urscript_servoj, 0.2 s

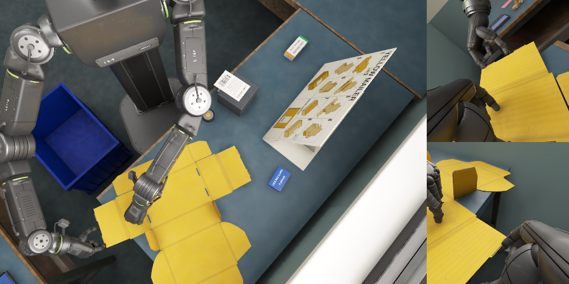R joints 43 46 -41 53 97 -63 -23, 567 -348 8, -27 43 -86, 94 31 -14, 32, tips 13 9 105, 11 70 105, 5 36 62, -8 34 56, -18 33 50. L joints 61 -11 -78 46 63 -45 -9, 544 -197 15, 0 0 -100, -46 89 0, 33, tips 13 -7 105, 12 -69 105, 5 -37 63, -8 -34 55, -18 -33 50. Torso joints 725. Base. Camera 674 27 1045, -24 11 -96, 41 91 1
servoj([0.7539, 0.8029, -0.7238, 0.9229, 1.6953, -1.1060, -0.3949]) # right
rq_move(153) # right
set_thumb([0.013, 0.009, 0.105]) # right
set_index([0.011, 0.070, 0.105]) # right
set_middle([0.005, 0.036, 0.062]) # right
set_ring([-0.008, 0.034, 0.056]) # right
set_little([-0.018, 0.033, 0.050]) # right
servoj([1.0643, -0.1987, -1.3643, 0.7998, 1.0961, -0.7934, -0.1503]) # left
rq_move(150) # left
set_thumb([0.013, -0.007, 0.105]) # left
set_index([0.012, -0.069, 0.105]) # left
set_middle([0.005, -0.037, 0.063]) # left
set_ring([-0.008, -0.034, 0.055]) # left
set_little([-0.018, -0.033, 0.050]) # left
set_torso([0.725])
set_base([0.000, 0.000, 0.0000])

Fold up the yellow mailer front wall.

servoj([0.7498, 0.8276, -0.7219, 0.9869, 1.6874, -1.1023, -0.3602]) # right
rq_move(152) # right
set_thumb([0.012, 0.009, 0.105]) # right
set_index([0.013, 0.071, 0.105]) # right
set_ring([-0.008, 0.034, 0.055]) # right
set_little([-0.017, 0.033, 0.050]) # right
servoj([1.0539, -0.2013, -1.3651, 0.7825, 1.1002, -0.7794, -0.1682]) # left
set_thumb([0.012, -0.009, 0.105]) # left
set_index([0.013, -0.071, 0.106]) # left
set_middle([0.005, -0.037, 0.062]) # left
set_ring([-0.009, -0.034, 0.055]) # left
set_little([-0.017, -0.033, 0.050]) # left
